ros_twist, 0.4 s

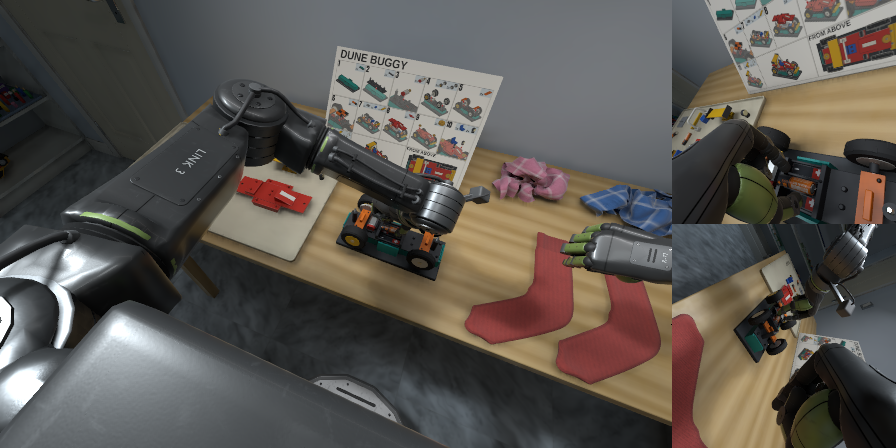R 475 -270 159, 43 17 -89, -7 99 16, 0, tips 21 44 80, 17 48 124, 6 43 75, -10 40 66, -22 39 60. L 489 47 87, 1 1 -100, -76 -65 -2, 13, tips 15 -27 125, 16 -66 125, 6 -44 74, -10 -40 66, -22 -39 60. Base. Head 22 55. Camera 90 25 624, 53 22 -82, 38 -93 0

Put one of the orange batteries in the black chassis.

right_twist: {linear: {x: 0.000, y: 0.000, z: 0.000}, angular: {x: 0.00, y: 0.00, z: 0.00}}
right_gripper: {position: 0.000}
right_thumb: {thumb_x: 0.000, thumb_y: 0.000, thumb_z: 0.000}
right_index: {index_x: 0.000, index_y: 0.000, index_z: 0.000}
right_middle: {middle_x: 0.000, middle_y: 0.000, middle_z: 0.000}
right_ring: {ring_x: 0.000, ring_y: 0.000, ring_z: 0.000}
right_little: {little_x: 0.000, little_y: 0.000, little_z: 0.000}
left_twist: {linear: {x: 0.002, y: 0.002, z: 0.002}, angular: {x: -0.02, y: 0.02, z: -0.68}}
left_gripper: {position: 0.003}
left_thumb: {thumb_x: 0.000, thumb_y: -0.015, thumb_z: 0.000}
left_index: {index_x: 0.000, index_y: 0.014, index_z: 0.000}
left_middle: {middle_x: 0.000, middle_y: 0.000, middle_z: 0.000}
left_ring: {ring_x: 0.000, ring_y: 0.000, ring_z: 0.000}
left_little: {little_x: 0.000, little_y: 0.000, little_z: 0.000}
cmd_vel: {linear: {x: 0.000, y: 0.000}, angular: {z: 0.000}}
head: {pan: 0.00, tilt: 0.00}
